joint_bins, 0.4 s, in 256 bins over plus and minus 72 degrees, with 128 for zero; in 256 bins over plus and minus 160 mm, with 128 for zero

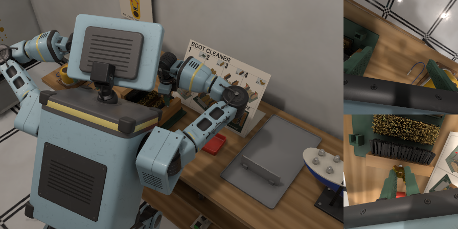R joints 129 27 -81 112 -82 98 -14, 446 -77 896, 1 1 -100, 99 16 1, 17. L joints 152 68 -93 134 -66 99 -112, 359 281 947, -1 0 -100, 0 100 0, 110. Torso joints 289. Base. Camera -525 -587 1955, 62 31 -72, 43 -90 -3

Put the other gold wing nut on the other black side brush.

126 128 127 129 126 127 128 0 128 128 128 128 128 128 128 255 128 128 128 128
